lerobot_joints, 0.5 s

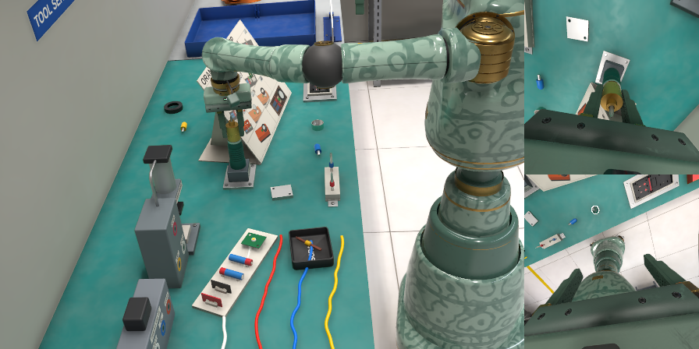R joints 119 35 -80 119 -104 124 -135, 328 -117 363, 0 0 -100, 0 -100 0, 110. L joints 97 19 -104 50 -110 98 -74, 617 197 146, 0 0 -100, 96 26 0, 31. Torso joints 389. Base. Camera 157 1402 930, 25 -77 -58, -97 -24 -10
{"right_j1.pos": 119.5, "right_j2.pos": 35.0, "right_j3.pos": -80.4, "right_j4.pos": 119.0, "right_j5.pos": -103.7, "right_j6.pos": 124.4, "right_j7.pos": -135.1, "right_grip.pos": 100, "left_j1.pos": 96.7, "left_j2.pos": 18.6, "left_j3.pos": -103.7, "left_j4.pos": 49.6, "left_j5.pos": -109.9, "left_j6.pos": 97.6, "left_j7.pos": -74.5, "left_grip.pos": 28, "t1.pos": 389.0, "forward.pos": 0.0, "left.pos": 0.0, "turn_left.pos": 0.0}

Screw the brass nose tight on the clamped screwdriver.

{"right_j1.pos": 119.5, "right_j2.pos": 35.0, "right_j3.pos": -80.3, "right_j4.pos": 119.0, "right_j5.pos": -103.7, "right_j6.pos": 124.4, "right_j7.pos": -135.0, "right_grip.pos": 100, "left_j1.pos": 98.2, "left_j2.pos": 18.3, "left_j3.pos": -107.4, "left_j4.pos": 49.8, "left_j5.pos": -105.8, "left_j6.pos": 95.6, "left_j7.pos": -132.0, "left_grip.pos": 23, "t1.pos": 388.9, "forward.pos": -0.1, "left.pos": 0.0, "turn_left.pos": 0.0}
